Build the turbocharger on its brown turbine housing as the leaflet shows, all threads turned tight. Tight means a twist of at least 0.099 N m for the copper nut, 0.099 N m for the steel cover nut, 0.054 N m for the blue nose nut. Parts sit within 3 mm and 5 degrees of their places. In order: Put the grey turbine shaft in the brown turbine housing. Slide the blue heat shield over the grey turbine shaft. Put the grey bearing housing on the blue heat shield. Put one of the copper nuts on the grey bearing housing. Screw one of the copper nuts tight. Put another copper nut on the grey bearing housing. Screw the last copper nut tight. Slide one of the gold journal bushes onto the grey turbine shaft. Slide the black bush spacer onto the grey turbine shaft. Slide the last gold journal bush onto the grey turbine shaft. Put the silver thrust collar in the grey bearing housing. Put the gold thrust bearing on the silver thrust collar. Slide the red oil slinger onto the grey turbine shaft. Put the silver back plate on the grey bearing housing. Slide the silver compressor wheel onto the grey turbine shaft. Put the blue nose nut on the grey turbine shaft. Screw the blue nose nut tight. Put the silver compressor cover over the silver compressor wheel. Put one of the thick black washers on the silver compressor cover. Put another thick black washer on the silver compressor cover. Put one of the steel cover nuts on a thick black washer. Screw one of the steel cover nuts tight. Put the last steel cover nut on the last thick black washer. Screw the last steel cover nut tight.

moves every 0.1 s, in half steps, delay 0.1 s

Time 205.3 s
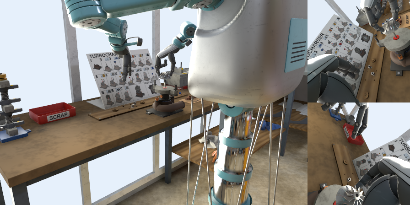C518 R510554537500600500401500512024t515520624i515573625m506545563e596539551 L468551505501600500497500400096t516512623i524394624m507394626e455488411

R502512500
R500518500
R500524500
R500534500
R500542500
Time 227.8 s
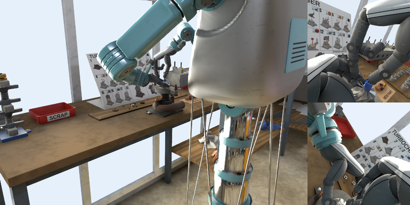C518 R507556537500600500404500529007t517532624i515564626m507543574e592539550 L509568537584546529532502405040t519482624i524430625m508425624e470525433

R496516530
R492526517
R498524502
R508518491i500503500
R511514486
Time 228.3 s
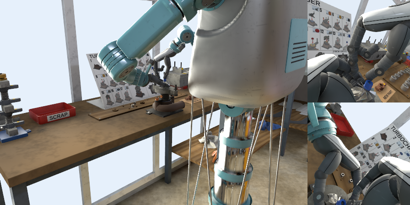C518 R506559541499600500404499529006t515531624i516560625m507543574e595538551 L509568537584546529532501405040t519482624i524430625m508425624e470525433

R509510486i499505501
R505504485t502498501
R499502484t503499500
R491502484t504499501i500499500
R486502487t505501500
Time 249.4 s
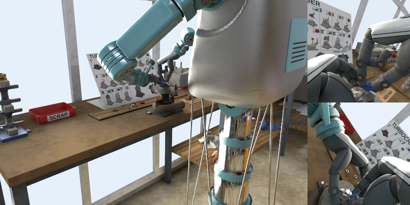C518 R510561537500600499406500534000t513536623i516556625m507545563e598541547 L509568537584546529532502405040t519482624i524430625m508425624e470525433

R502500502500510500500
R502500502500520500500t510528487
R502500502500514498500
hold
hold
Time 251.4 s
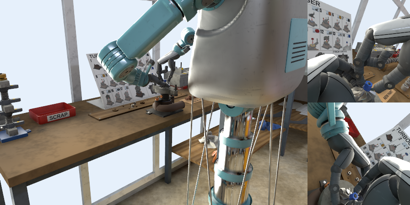C518 R510561537500600500403500525009t514530624i516564625m507544565e599540550 L509568537584546529532502405040t519482624i524430625m508425624e470525433

Ri500499500
Rm500500502 L502514498
Rm500500502 L502508498
Rm500500502 L500502498
Rm500500502 L500496498t499486498i499507499m499506499
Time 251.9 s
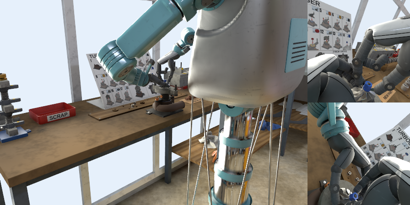C518 R510561537500600500403500525010t515529625i515565625m506543572e599540550 L509568537584547529532501405040t518482624i524430625m507424624e470524433

Lt500495500i500502500m500502500
Lt502501500i500499500m501500500
Lt502501500i500498500m501499500
R500500500 Lt501502500i500498500m501499500
Lt500502500i500498500m500498500
Lt500506500i500493500m500494500
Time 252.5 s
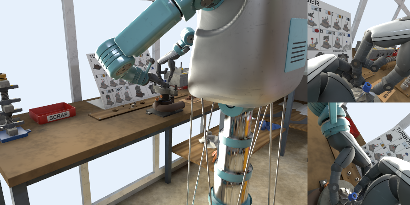C518 R510561537500600500403500525010t515529625i515565625m506543574e599540550 L509567537584547528531500405045t518484624i524427626m508422625e469523433

Lt498508500i500488500m499489500
Lt498506500m499488500
Lt497503500m499489500
Lm499490500
Lm499491499
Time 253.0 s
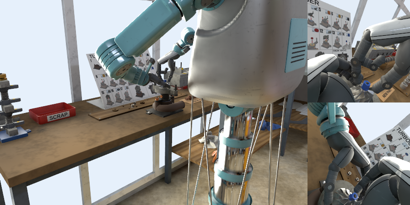C518 R510561537500600500403500525010t515529625i515565625m506543574e599540550 L510567536584547528531500405062t516492624i524415626m507414625e469523432

hold
hold
hold
R500486502 L483492502m499492500
R503472507 L466482497
R521470527500496500500 L445470490
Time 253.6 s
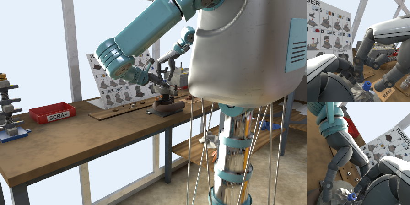C518 R511558537500600500403500525010t515529625i515564625m506543574e598540550 L507566535584547528531500405064t515492624i524415626m505410625e468522431

R542478552500492500500 L434462484e480472479
R566484575500488500500 L444468484m501501500e481476482
R581488591500484500500 L462478488m501508500e486482487
R587488599500484498500 L474488486498502508500m501509500e486480491
R587488601500484498500 L479490483494506517500e481466492
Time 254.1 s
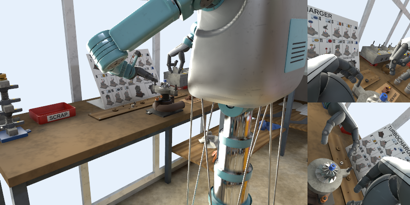C518 R526554555500600500401500515010t515529625i515564625m506543574e613535560 L495559532583548527531500405064t515492624i524415626m506410625e464517427

R580488593500484500500 L475488474491512531500
R571490581498486500500 L464482466489514543500
R551494558498492500500 L462482459488516547500
R529496535500496500500 L460482459489516549500
R513498517 L462484457491516549500
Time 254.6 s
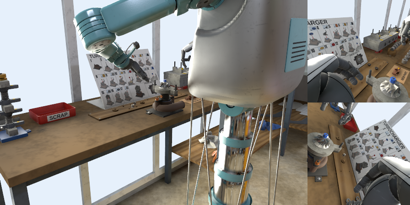C518 R544551576500600499400500504010t515529625i515564625m506543574e636522569 L486556523565575513520500402062t515492624i524415626m507414625e457503424

R505500505 L462482457491516549500
L462484457493516550500
L464484459495518550500
L466486458495518550500
L466486460498516547500
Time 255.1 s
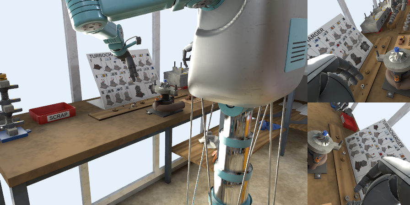C518 R545551577500600500400500503010t515529625i515564625m506543574e638520570 L473552510520598501503500400062t515492624i524415626m507414625e454489415

L474490470500512537500
L482494478499508524500
L492498490499504512500
L498500498
hold
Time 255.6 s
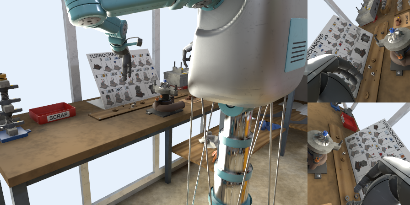C518 R545551577500600500400500503010t515529625i515564625m506543574e638520570 L468551505500600500497500400062t515492624i524415626m507414625e455487411

L500500500
hold
hold
hold
R500500498
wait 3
B500502499
B499508495
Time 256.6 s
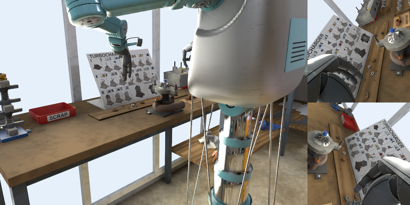C518 R545551577500600500400500503010t515529625i515564625m506543574e638521570 L468551505500600500497500400062t515492624i524415626m507414625e455487411

B499517488
B499526482
B499534477
B498542472
B498549467
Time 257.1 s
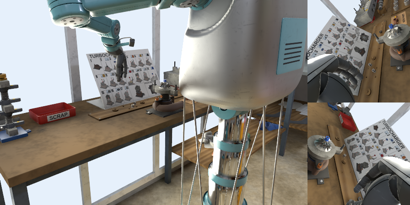C518 R543551569500600500400500510010t515529625i515564625m506543574e636520558 L462551502500600500490500400062t515492624i524415626m507414625e445487409

B499555462
B499559459
B499563457
B499566455
B499568453
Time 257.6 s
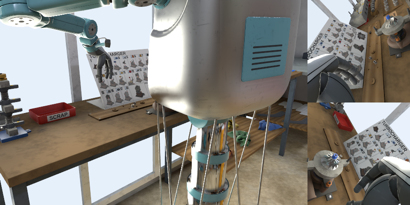C518 R535551551500600500403500525010t515529625i515564625m506543574e626520527 L445551497500600500475500403062t515492624i524415626m507414625e415487408

B498568453
B498567454
B499565455
B499562457
B499558460
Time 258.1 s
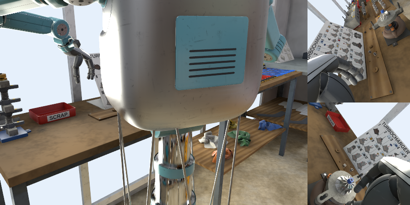C518 R523551531500600500409500542010t515529625i515564625m506543574e608520492 L425551495500600500458500409062t515492624i524415626m507414625e380487412

B499553464
B499547468
B498540473
B498533478
B499525483
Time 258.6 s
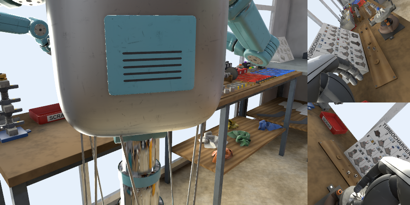C518 R512551519500600500415500553010t515529625i515564625m506543574e591521468 L410551495500600500447500415062t515492624i524415626m507414625e354487420

L502500500 B499516489
B500507495
hold
hold
hold
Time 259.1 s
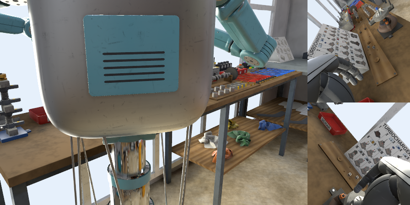C518 R510551517500600500417500555010t515529625i515564625m506543574e586521462 L407551496500600500445500417062t515492624i524415626m507414625e347487423

hold
L484500499
L465500499
L433500496500502500500
L405504494
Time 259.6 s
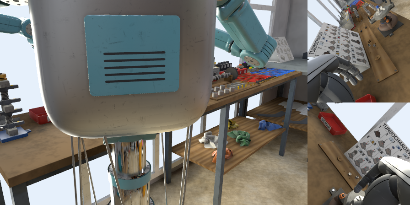C518 R510551517500600500417500555010t515529625i515564625m506543574e586521462 L402551496500600500445500417062t515492624i524415626m507414625e346487420

L385510494500502500500
L375518493500502500500
L371526493500504500500
L371530493
L373538493500504502500
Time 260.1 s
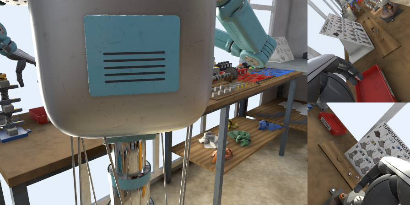C518 R510551517500600500417500555010t515529625i515564625m506543574e586521462 L367556493501600500443501418062t515492624i524415626m507414625e344484408

L377546492500504502500
L385560494
L395572494500502502500e513538544
L415576496502502502500e518544551
L437570497502502502500
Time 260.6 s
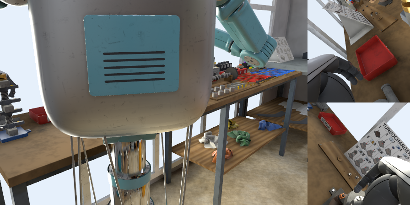C518 R510551517500600500417500555010t515529625i515564625m506543574e586520462 L340570492501600500441500419062t515492624i524415626m507415625e346491414

L466558497
L486540499
L496522499
hold
hold
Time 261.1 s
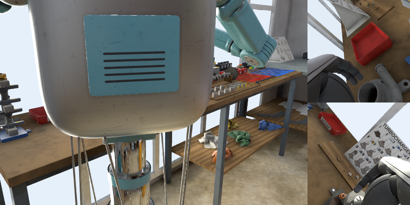C518 R510551517500600500417500555010t515529625i515564625m506543574e586520462 L333582491500600500440500420062t515492624i524415626m507415625e350500422

hold
L502506502
L505516503
L505524503
L502526500
L500524500
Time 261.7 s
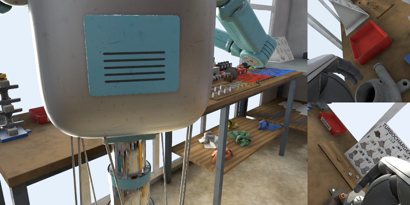C518 R510551517500600500417500555010t515529625i515564625m506543574e586520462 L334586492500600500440500420062t515492624i524415626m507415625e352503425

L500520500t500497500i499502500m500503500
L500512500t500495500i499504500m500505500
L500504500m500505500
Lt500496500i500504500m500505500
Lt500496500i500505500m500505500
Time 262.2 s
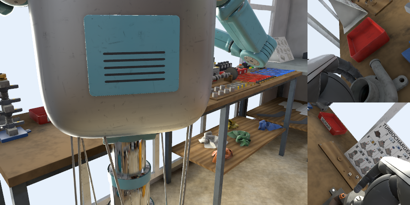C518 R510551517500600500417500555010t515529625i515564625m506543574e586520462 L334589492500600500440500420054t515488624i524418626m507419625e354505426

Lt500496500i500505500m500505500
Lt500496500i500505500m500505500
Lt500501500i500501500m500499500
Lt501487498i500507498m500506498
Lt502472493i499514497m499513496
L500498500t503461488i498520495m499519494
